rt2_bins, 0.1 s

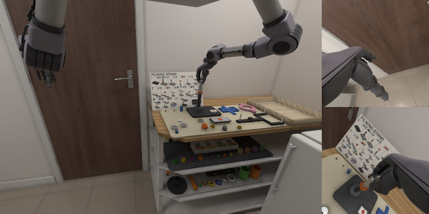R 379 -443 245, -1 0 -100, 100 -2 -1, 17, tips 14 29 124, 22 61 125, 5 62 125, -12 42 56, -27 39 52. L 592 424 272, 0 0 -100, -100 0 0, 96, tips 15 12 123, 26 -105 124, 5 -106 125, -16 -106 122, -40 -102 103. Base. Camera -395 246 471, 83 -41 -38, -44 -90 1

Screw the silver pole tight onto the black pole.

0 128 128 128 128 129 87 248 128 128 128 128 128 128 128 128 128 128 128 128 128 128 128 128 128 128 128 128 128 0 128 128 128 128 128 128 128 128 128 128 128 128 128 128 128 128 128 128
